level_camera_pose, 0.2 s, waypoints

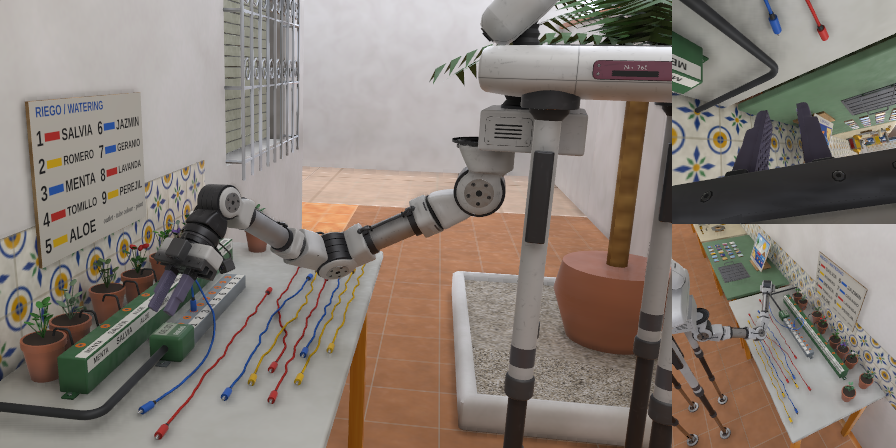R -293 415 1089, -35 71 -61, 87 0 -50, 26. Base. Camera 592, 1 23 97, 100 -2 0
R427604522465571439587500450026 B500500500

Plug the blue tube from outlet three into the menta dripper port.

R428604521466571438588501453026
